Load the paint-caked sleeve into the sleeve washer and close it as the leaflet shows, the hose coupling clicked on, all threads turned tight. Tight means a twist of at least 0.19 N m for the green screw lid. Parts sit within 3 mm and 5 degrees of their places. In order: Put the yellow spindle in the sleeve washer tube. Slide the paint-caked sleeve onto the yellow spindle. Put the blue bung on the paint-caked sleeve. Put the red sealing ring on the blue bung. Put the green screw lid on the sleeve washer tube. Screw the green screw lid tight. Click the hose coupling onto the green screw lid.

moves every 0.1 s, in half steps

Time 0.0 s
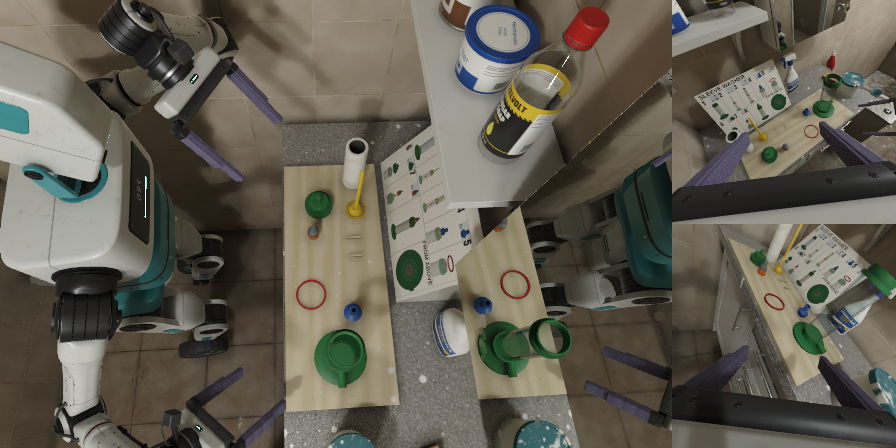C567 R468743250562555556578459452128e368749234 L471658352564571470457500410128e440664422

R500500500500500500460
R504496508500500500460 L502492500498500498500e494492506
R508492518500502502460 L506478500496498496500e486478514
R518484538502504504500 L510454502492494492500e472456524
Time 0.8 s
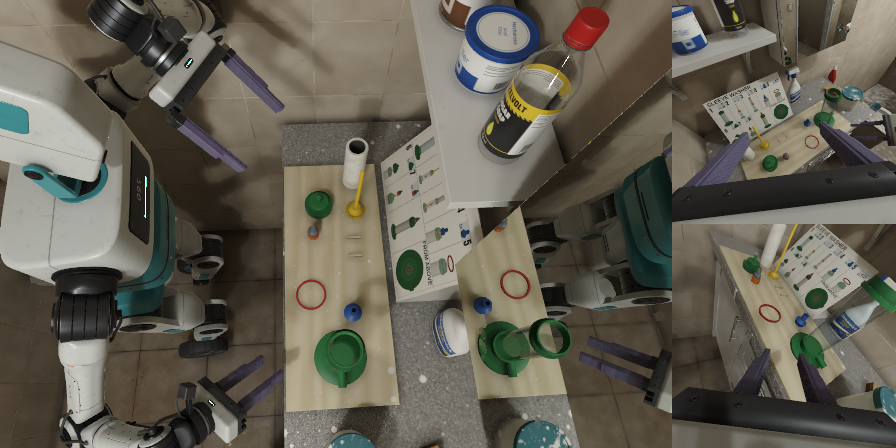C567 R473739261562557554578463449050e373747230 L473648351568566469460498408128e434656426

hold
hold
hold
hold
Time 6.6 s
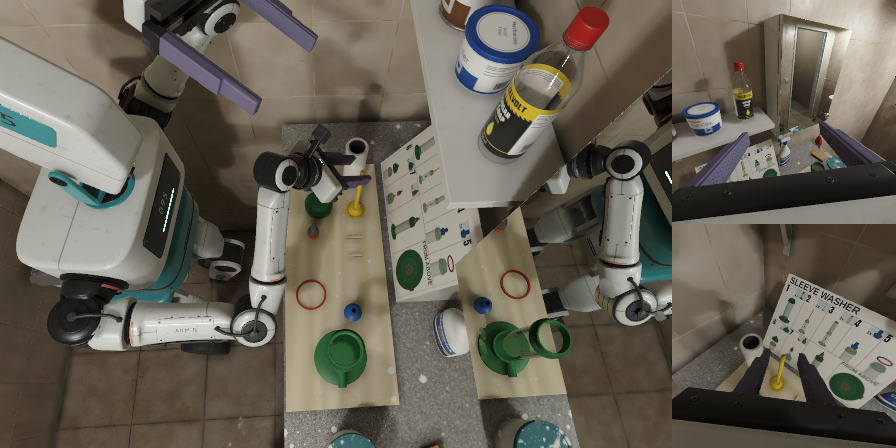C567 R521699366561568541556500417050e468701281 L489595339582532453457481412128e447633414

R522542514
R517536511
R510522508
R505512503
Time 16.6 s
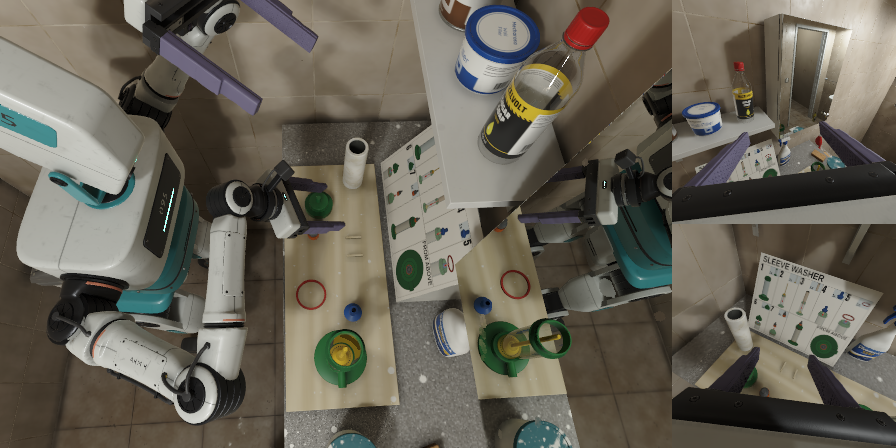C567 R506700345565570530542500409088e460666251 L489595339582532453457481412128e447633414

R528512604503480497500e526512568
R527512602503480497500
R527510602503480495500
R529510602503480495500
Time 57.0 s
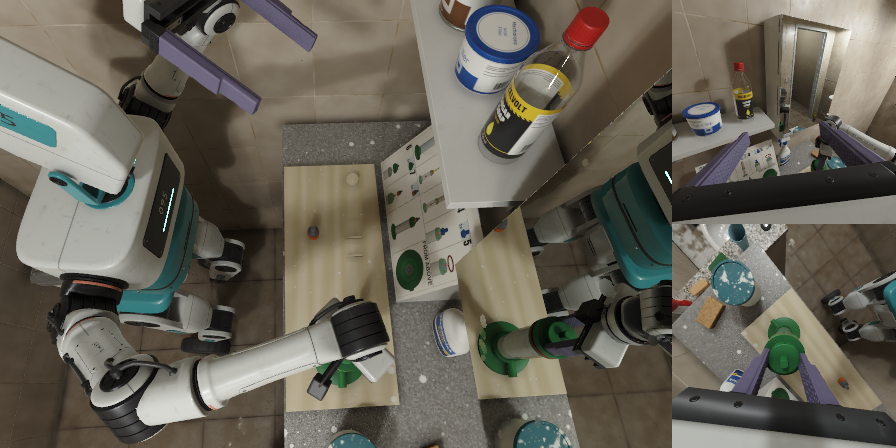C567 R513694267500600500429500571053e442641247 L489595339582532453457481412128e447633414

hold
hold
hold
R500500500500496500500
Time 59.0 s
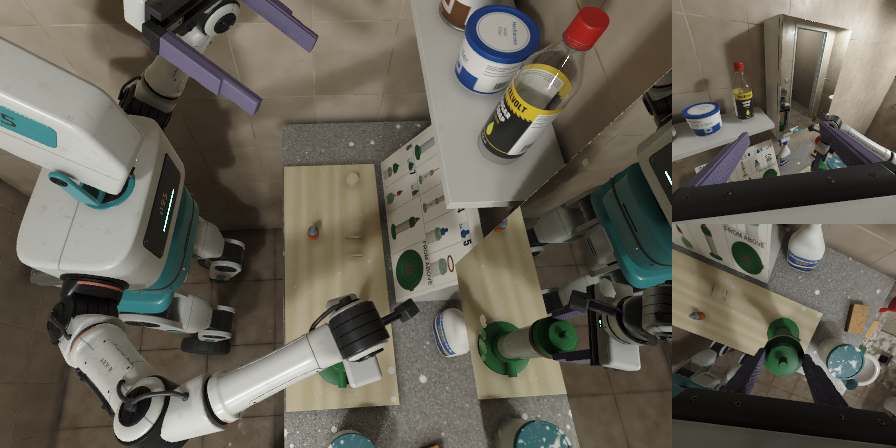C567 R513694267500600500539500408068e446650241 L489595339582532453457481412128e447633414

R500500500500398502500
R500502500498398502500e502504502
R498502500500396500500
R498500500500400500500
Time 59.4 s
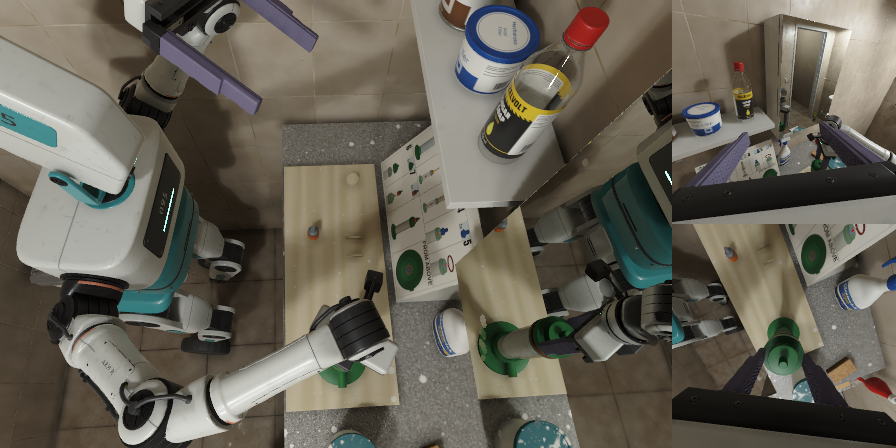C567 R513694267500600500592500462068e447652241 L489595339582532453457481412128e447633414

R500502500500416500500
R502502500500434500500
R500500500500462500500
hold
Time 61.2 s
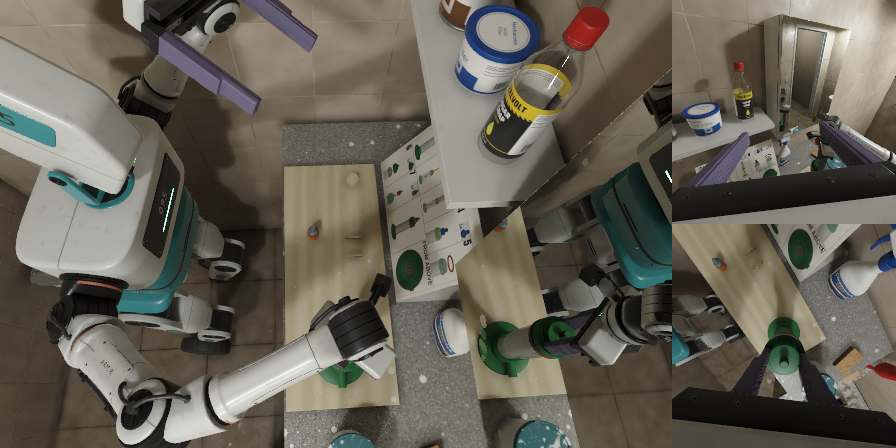C567 R513695267500600499573500432053e447651241 L489595339582532453457481412128e447633414

R502506500500606500500
R502506500500604498500
R502506500500604498500
R504506499500606500500e493488506
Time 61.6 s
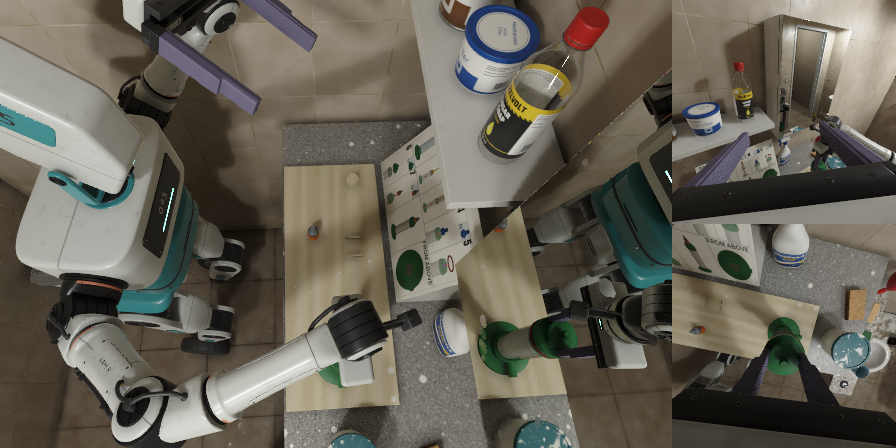C567 R512695267500600499503499400053e446650241 L489595339582532453457481412128e447633414

R504506499500606500500
R502506500500606498500
R502506500500606498500
R504506499500606500500
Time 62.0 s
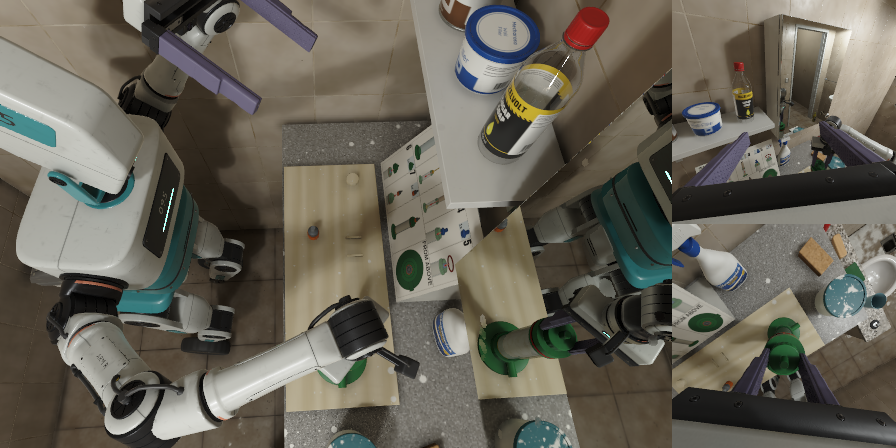C567 R512695267500600499438500422053e445647242 L489595339582532453457481412128e447633414

R503506497500604498500
R502506498500604498500e491484506
R503506497500606498500
R502506498500606498500
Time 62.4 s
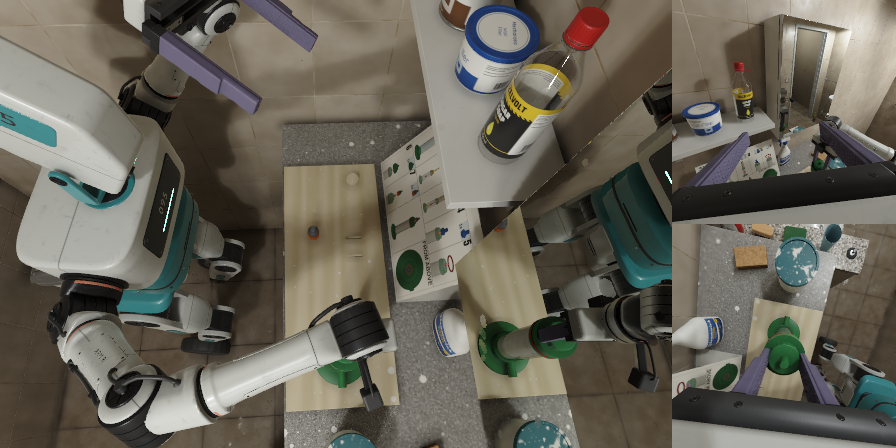C567 R513695267500600500401500489053e443644244 L489595339582532453457481412128e447633414

R502506498500606498500
R502506498500602498500
R502504498500588498500
R502504498498568498500
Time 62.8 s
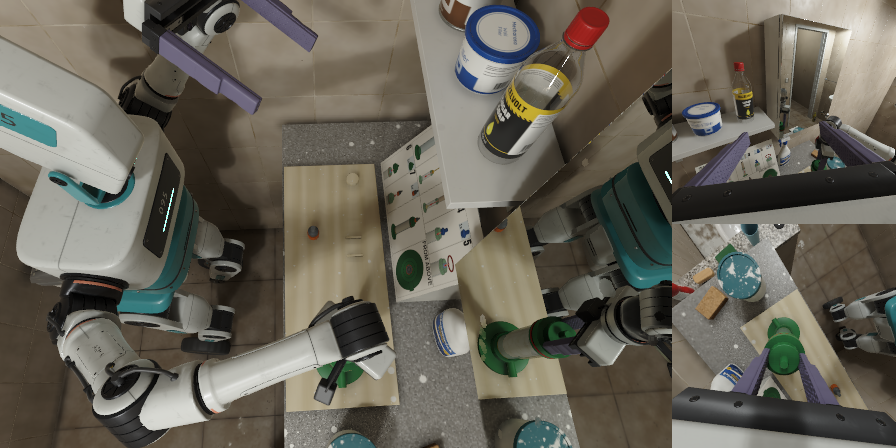C567 R513695267500600500425500567053e442642246 L489595339582532453457481412128e447633414

R502504498498538498500
hold
hold
R502504498498500498515
hold
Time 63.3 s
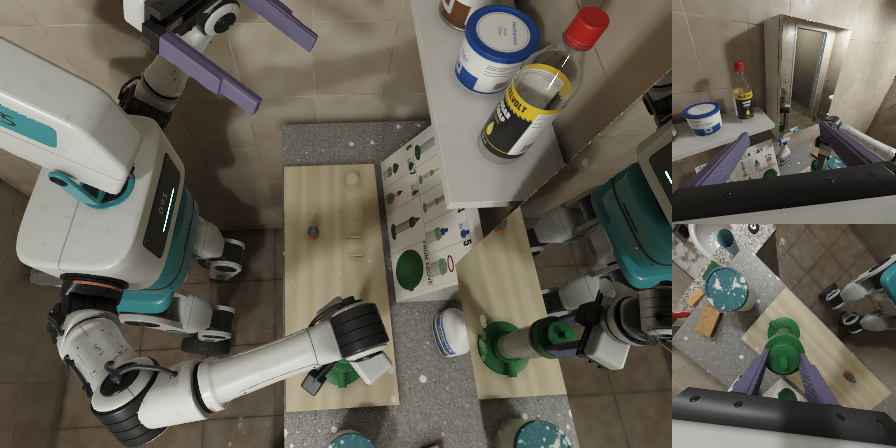C567 R513695267500600500438500578053e442642246 L489595339582532453457481412128e447633414

hold
hold
hold
hold
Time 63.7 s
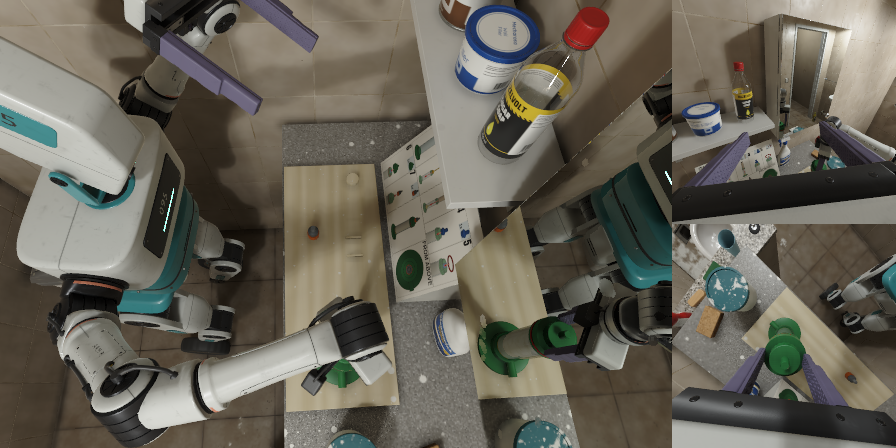C567 R513696267500600499438500578068e442642246 L489595339582532453457481412128e447633414

R500498500500494500500
R500498500500474500500
R500500500500448500500
R500500500500422500500e503506495
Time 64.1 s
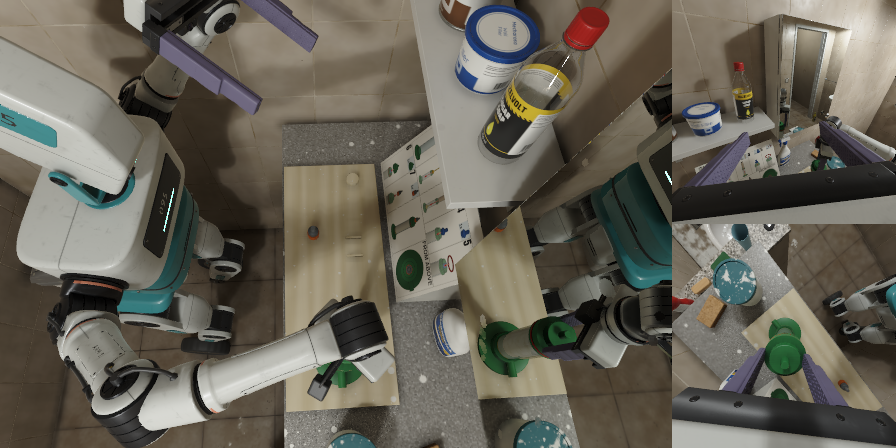C567 R513695267500600499424501564068e442642245 L489595339582532453457481412128e447633414

R500498500500404500500
R500498500500396500500
R500498500500394502500
R500500500500396502500
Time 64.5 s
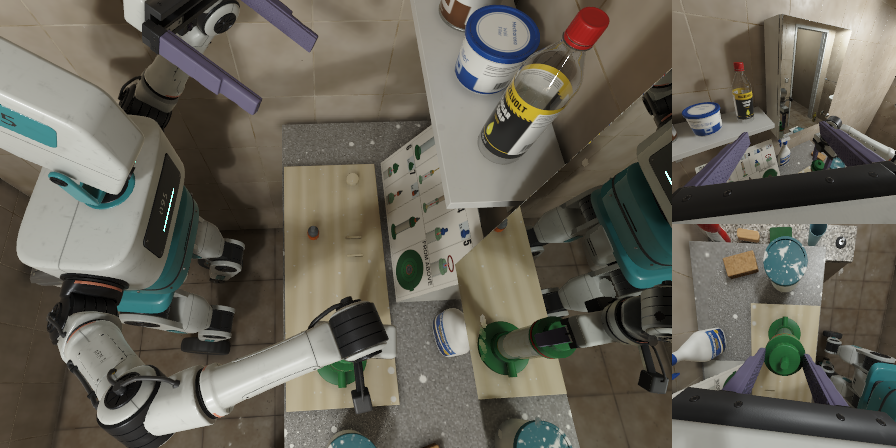C567 R513695267500600500400500494068e444645244 L489595339582532453457481412128e447633414

R500500500500396500500
R500500500500396500500e503506495
R500500500500396500500
R500500500500396500500
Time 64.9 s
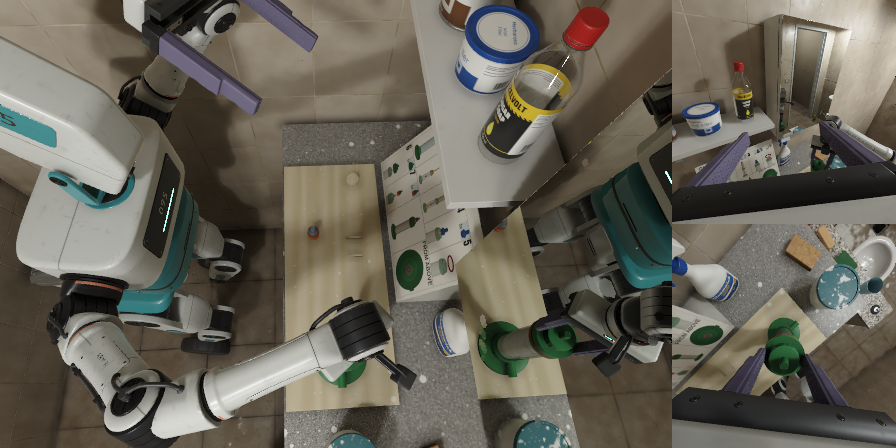C567 R513695267500600500426500433068e445647243 L489595339582532453457481412128e447633414

R500500500500394500500
R500500500500394500500
R500500500500396500500
R500500500500396500500
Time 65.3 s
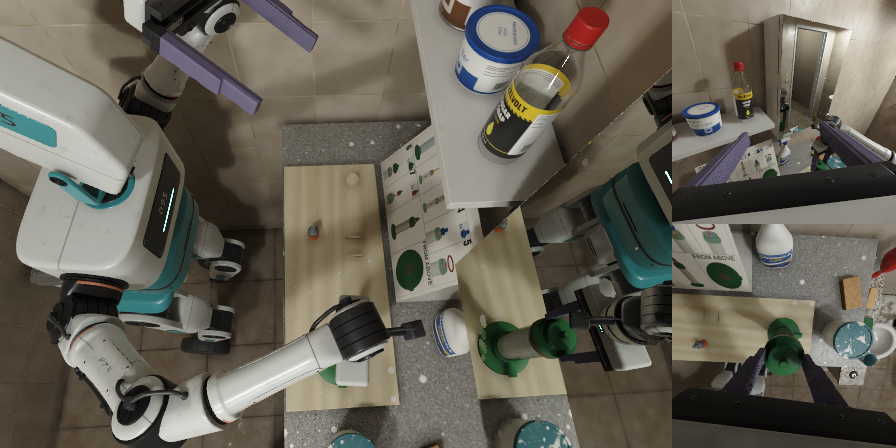C567 R513695267500600500506500400068e446650241 L489595339582532453457481412128e447633414

R500500500500396500500e502504500
R500500500500396500500
R500498500500396500500
R500500500500396500500
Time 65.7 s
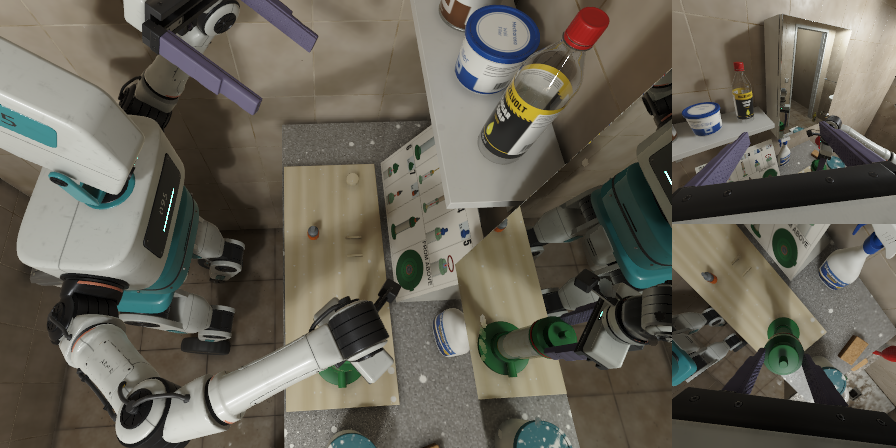C567 R513695267500600500575500434068e447652241 L489595339582532453457481412128e447633414

R500500500500394500500
R500500500498394500500
R500502500498396502500
R500502500500396502500e500496502
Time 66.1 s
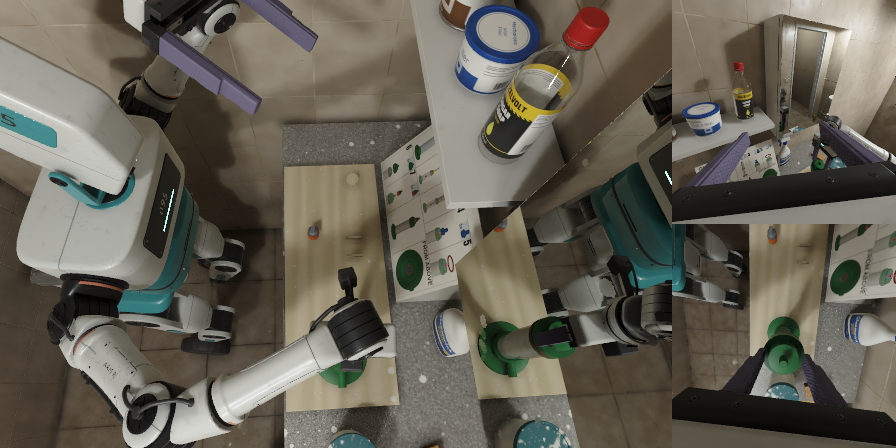C567 R513695267500600499600500507068e448654240 L489595339582532453457481412128e447633414

R500502500500398500500
R500500500500412500500e498496500
R500502500500434500500
R500500502500462500500
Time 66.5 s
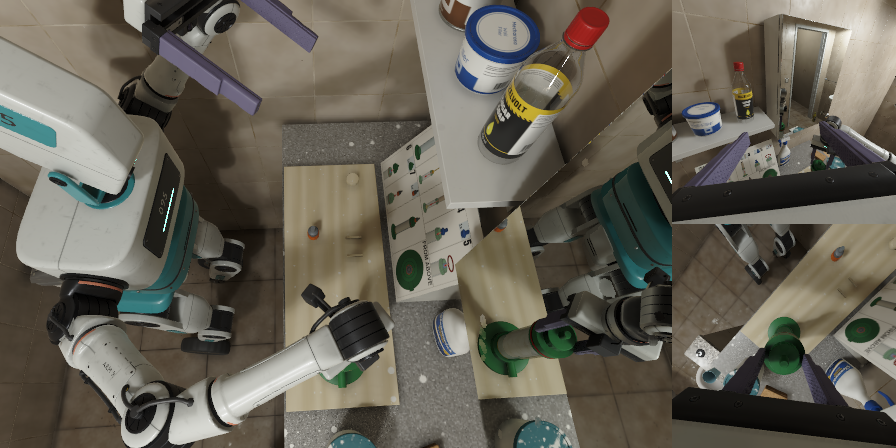C567 R513695267500600500575500566068e448653240 L489595339582532453457481412128e447633414

hold
R500500500
R500500500500502500460
R500500500500500500460
R500500500500500500460
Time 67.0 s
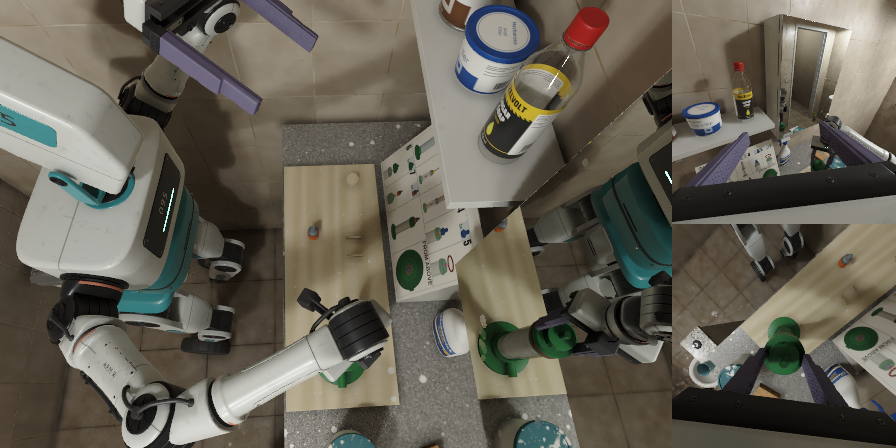C567 R513695267500600500571500570068e448653240 L489595339582532453457481412128e447633414

hold
R500500500500500500460
R500500500500500500490
R500500500500504500490
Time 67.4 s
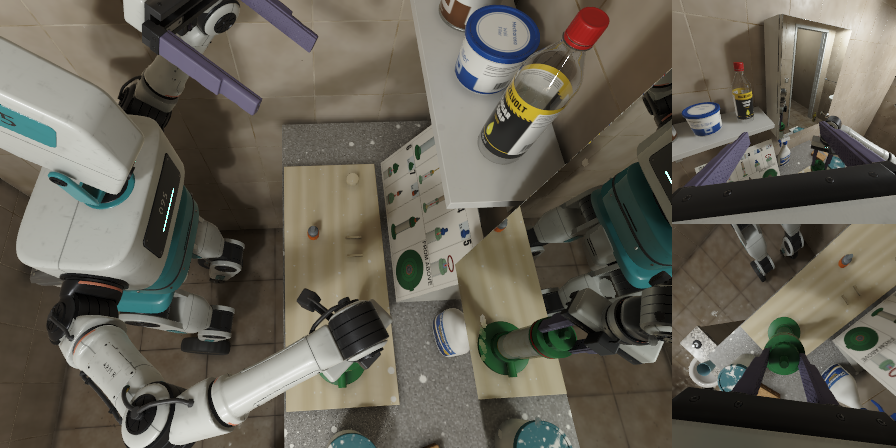C567 R513695267500600500571500570053e448653240 L489595339582532453457481412128e447633414

R500502500500528500490
R500502500500556500500
R500504500500582500500
R500504500500600500500
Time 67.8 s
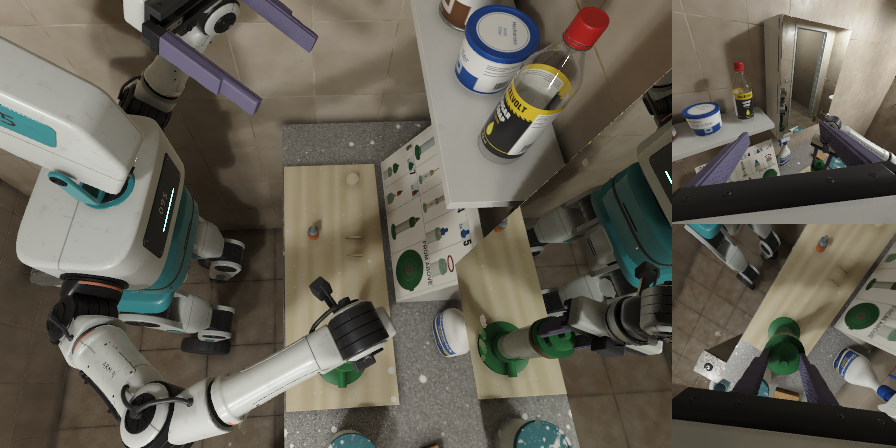C567 R513695267500600500592500538053e447653240 L489595339582532453457481412128e447633414

R502506500500608500500e495488503
R502508502500610500500
R502508502500610498500
R502510500500610498500
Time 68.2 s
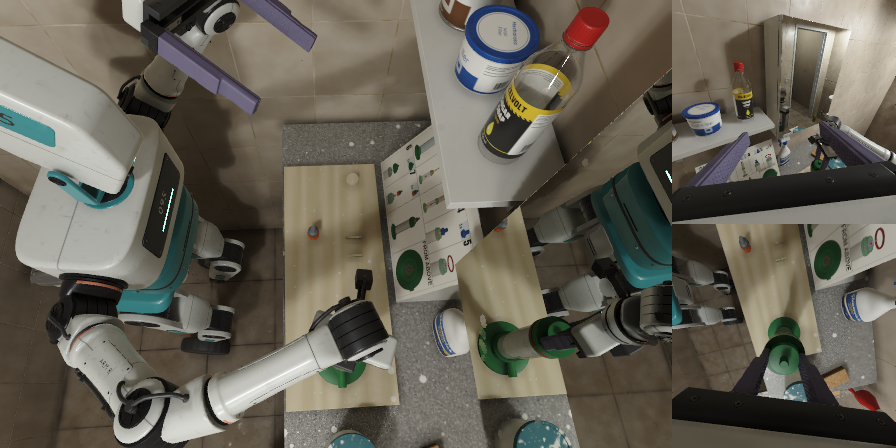C567 R512695267500600500591500459053e446651241 L489595339582532453457481412128e447633414

R502510500500610498500
R504512499500608498500e492490502
R504512499500608498500e490488502
R504514499500610498500e492490500
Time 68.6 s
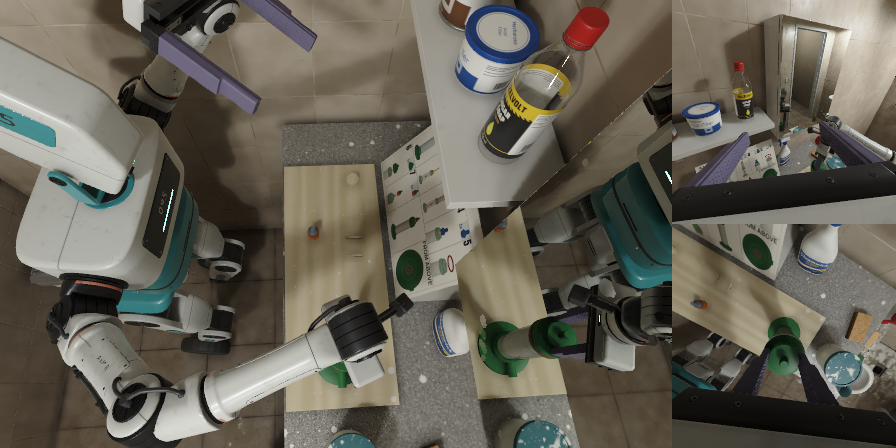C567 R512695267500600500532500405053e445648242 L489595339582532453457481412128e447633414

R504514499500610500500e494490501
R504516499498608500500
R504518499498594500500
R503518497500580500500
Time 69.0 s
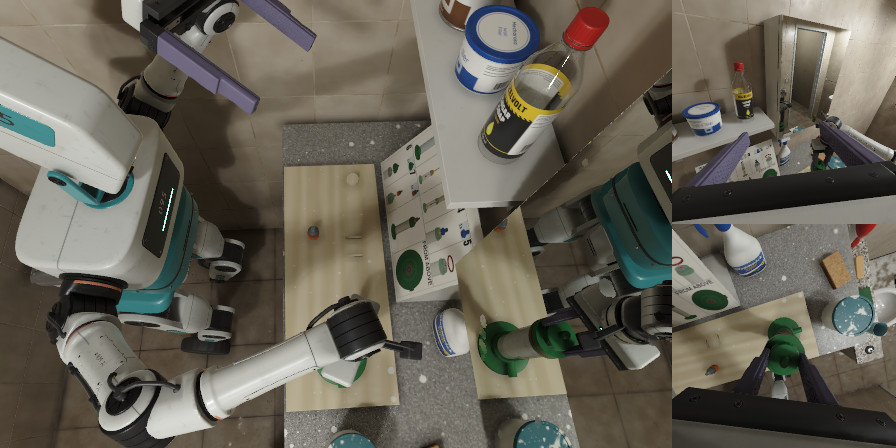C567 R512695267500600500456500410053e444646243 L489595339583532453457481412128e447633414

R503520497500568500500
R503520497500562500500
R503520497500554500500
R503520497500546500500
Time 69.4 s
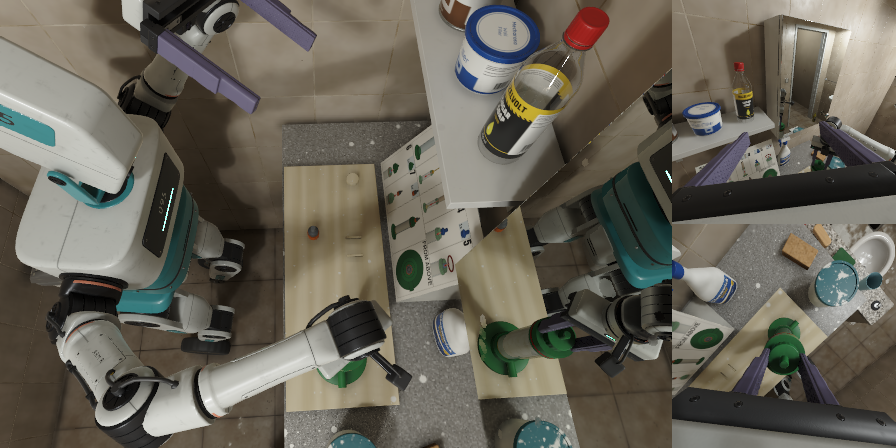C567 R512695267501600500421500439053e443645243 L489595339583532453457481412128e447633414

R503520497500538500500
R503520497500532500500
R503520497500522502500
hold
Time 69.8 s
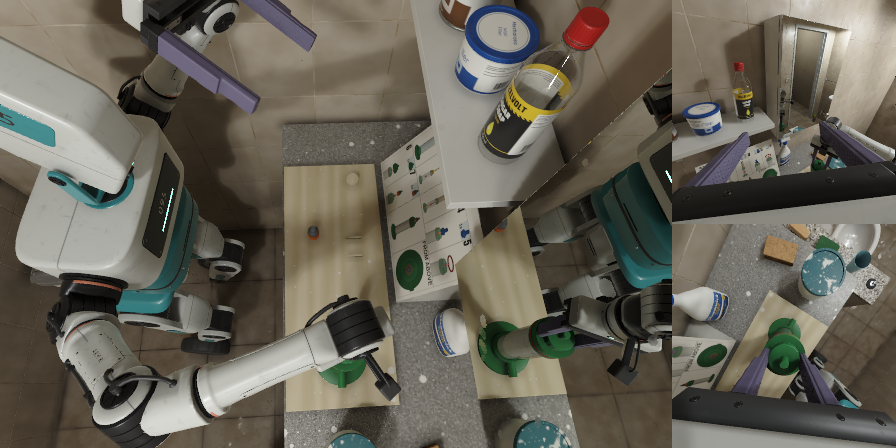C567 R512696268501600499410501456053e443644244 L489595339583532453457481412128e447633414

hold
R503510497
R503504497500506502515
R502502498
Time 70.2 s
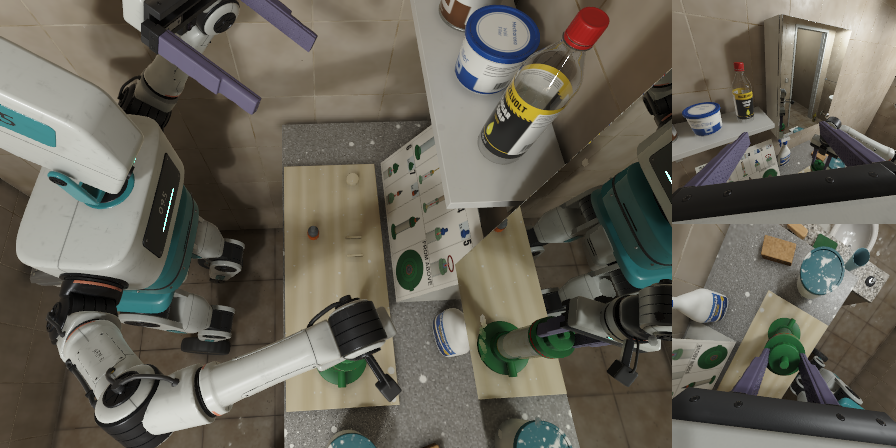C567 R513696268501600499410500457053e443644244 L489595339582532453457481412128e447633414

hold
hold
hold
R500500500
hold
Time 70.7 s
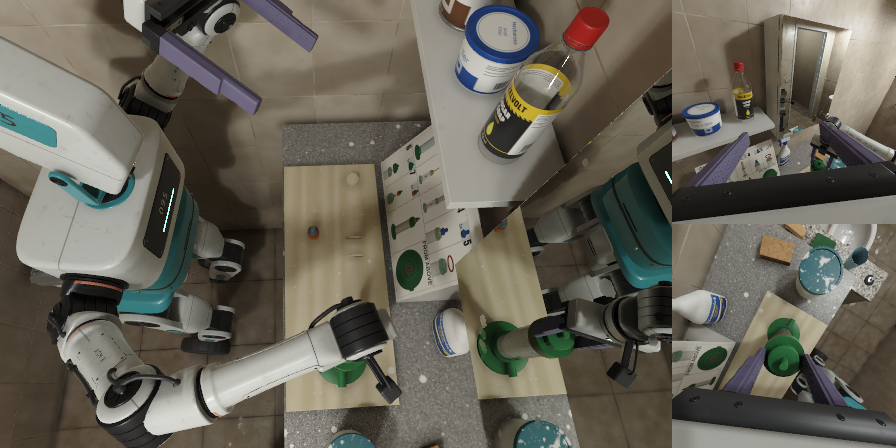C567 R513696267500600500409500459068e443644244 L489595339582532453457481412128e447633414

hold
R500488500e496490509
R500474502
R499458506502494498500
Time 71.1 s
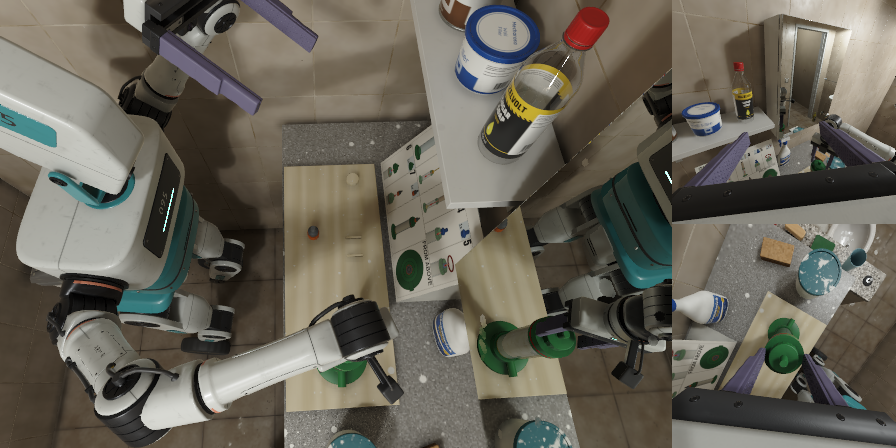C567 R513692267500600500409500458068e443643246 L489595339582532453457481412128e447633414

R495452515503488495492
R491464531504478491500
R486482546506470488500
R484496557506468488500
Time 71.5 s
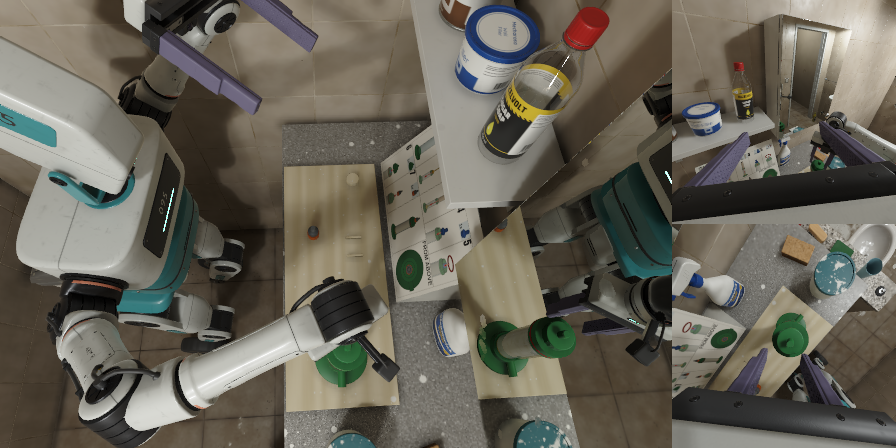C567 R511686275507600504419508443060e440640245 L489595339582532453457481412128e447633414

R483504561505468487500
R484508557505468487500
R485510553505466487500
R487518550505466487500
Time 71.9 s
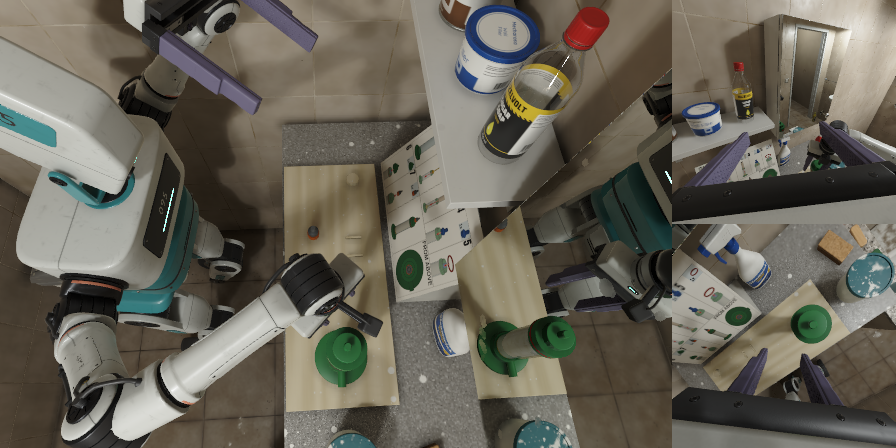C567 R507688288516598510437517425060e436639241 L489595339582532453457481412128e447633414

R485522553505468485500
R486528555502468483500
R484534555502468483500
R484542557502468483500e495506487
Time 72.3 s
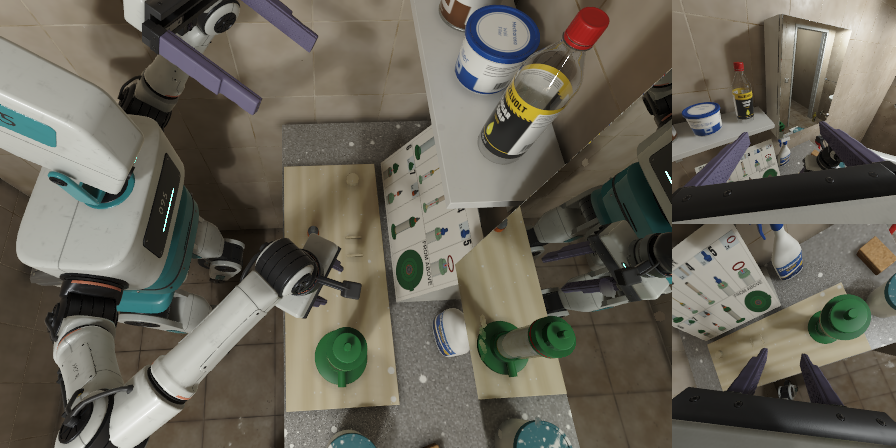C567 R504695299525596516459525412060e434641237 L489595339582532453457481412128e447633414

R485546559500468484500
R483552559498468484500
R483556559500468482500
R484556555500470482500
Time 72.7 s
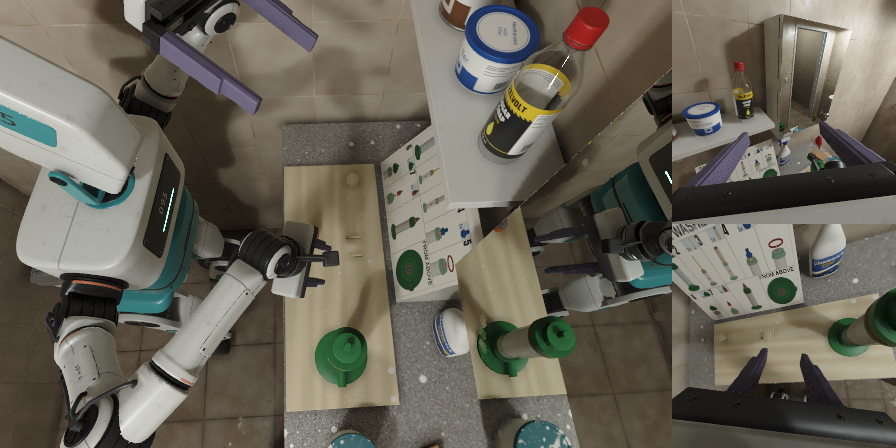C567 R500706312533592522485528405060e435643236 L489595339582532453457481412128e447633414

R485552551498472482500
R487550550496470480500
R487550550496470480500
R486550548495472479500
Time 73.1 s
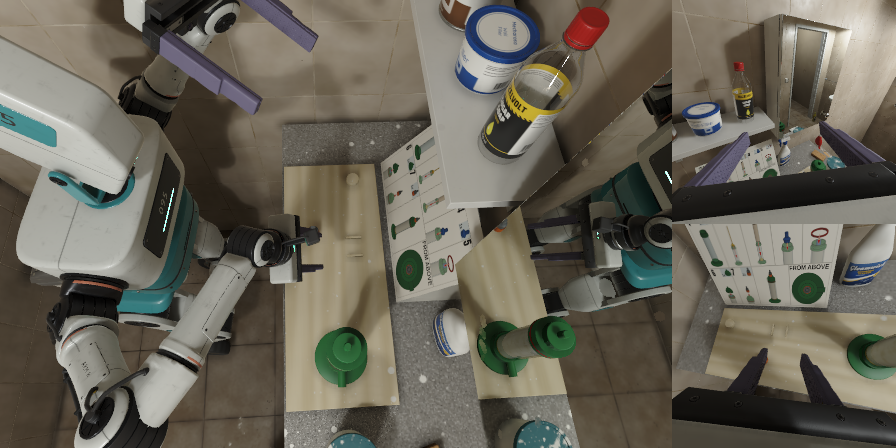C567 R498716322540588526507525404060e438644238 L489595339582532453457481412128e447633414

R486550546495472479500e516498523
R486550546495472479500e517496529
R486548548495472479500
R486550548493472477500
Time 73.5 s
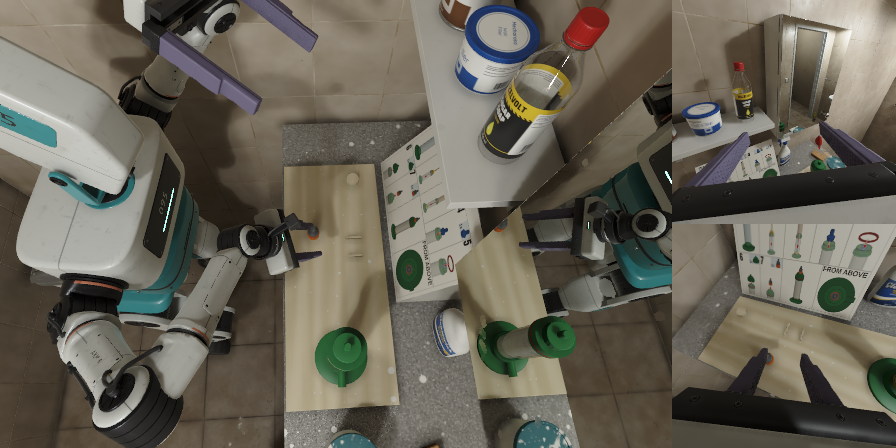C567 R494728334549581533534517407060e442644244 L489595339582532453457481412128e447633414

R486550548491472477500
R486548548491474477500
R487546544493476477500
R491536535494480481500
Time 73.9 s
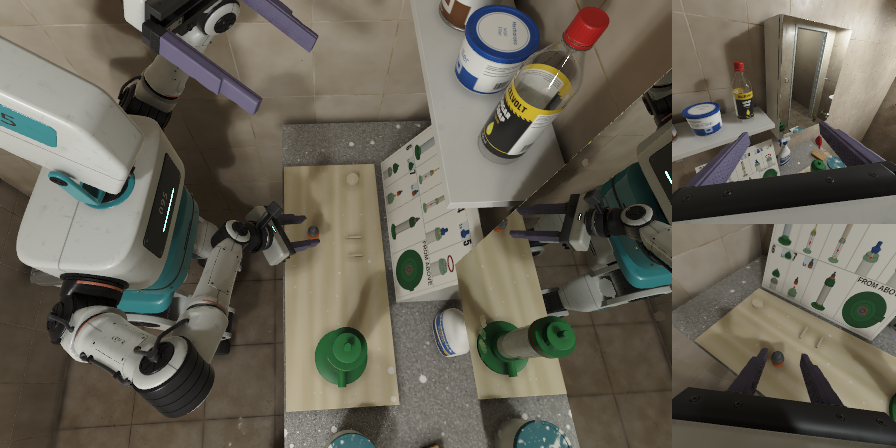C567 R491739344555575537553503415060e451648254 L489595339582532453457481412128e447633414

R493522524495488489500e519512529
R496510511499494494500
hold
hold
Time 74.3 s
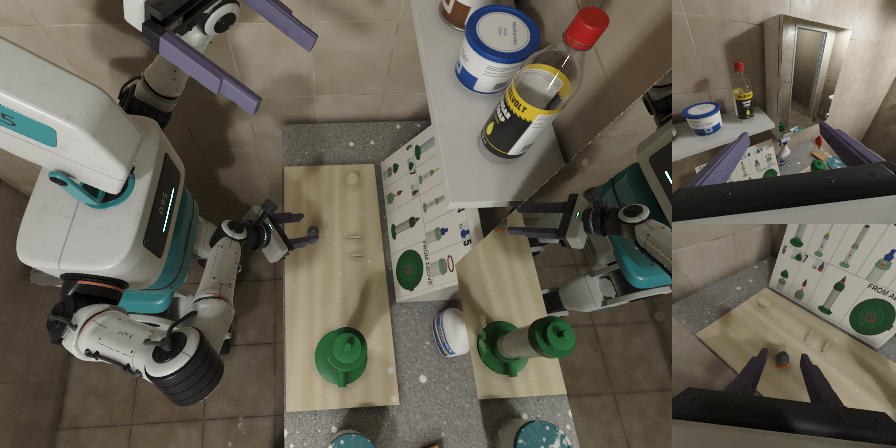C567 R491741346556573538556500417060e453650257 L489595339582532453457481412128e447633414

R500500500
hold
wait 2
R503510503
R508520506
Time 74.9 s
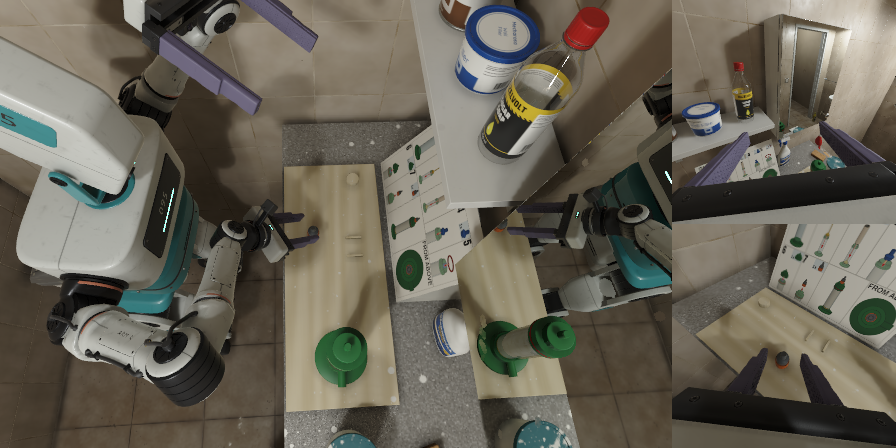C567 R491741346556573539556500417060e454650257 L489595339582532453457481412128e447633414

R512536508
R515546511e525534519
R515544511
R510534508
